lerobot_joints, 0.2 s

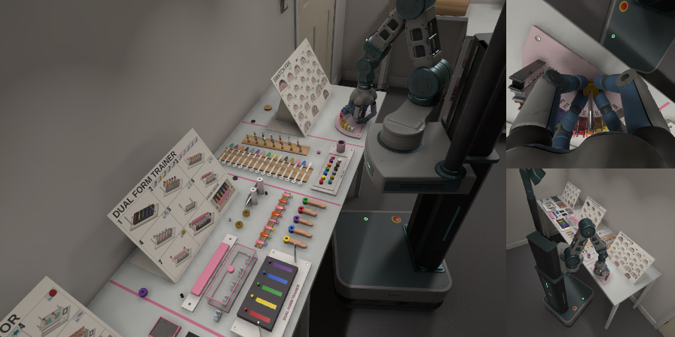R joints 125 -86 16 143 0 21 -99, 152 -290 811, 0 0 -100, 50 87 0, 20, tips 0 -19 157, 20 0 157, 0 20 157, -19 0 157. Torso joints 573. Base. Camera 405 1003 1721, 15 -72 -68, -99 -11 -10
{"j1.pos": 125.0, "j2.pos": -85.9, "j3.pos": 15.7, "j4.pos": 143.4, "j5.pos": 0.2, "j6.pos": 20.7, "j7.pos": -99.4, "grip.pos": 12, "thumb_x.pos": 0.0, "thumb_y.pos": -18.9, "thumb_z.pos": 157.4, "index_x.pos": 19.7, "index_y.pos": 0.0, "index_z.pos": 157.4, "middle_x.pos": 0.0, "middle_y.pos": 20.0, "middle_z.pos": 157.1, "ring_x.pos": -19.2, "ring_y.pos": 0.0, "ring_z.pos": 157.4, "t1.pos": 572.6, "forward.pos": 0.0, "left.pos": 0.0, "turn_left.pos": 0.0}

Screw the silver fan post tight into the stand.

{"j1.pos": 126.6, "j2.pos": -87.7, "j3.pos": 16.2, "j4.pos": 142.1, "j5.pos": 0.3, "j6.pos": 21.6, "j7.pos": -72.9, "grip.pos": 3, "thumb_x.pos": 0.0, "thumb_y.pos": -10.2, "thumb_z.pos": 153.2, "index_x.pos": 6.8, "index_y.pos": 0.0, "index_z.pos": 151.3, "middle_x.pos": 0.0, "middle_y.pos": 8.5, "middle_z.pos": 151.4, "ring_x.pos": -6.4, "ring_y.pos": 0.0, "ring_z.pos": 151.2, "t1.pos": 572.4, "forward.pos": 0.0, "left.pos": 0.0, "turn_left.pos": 0.0}
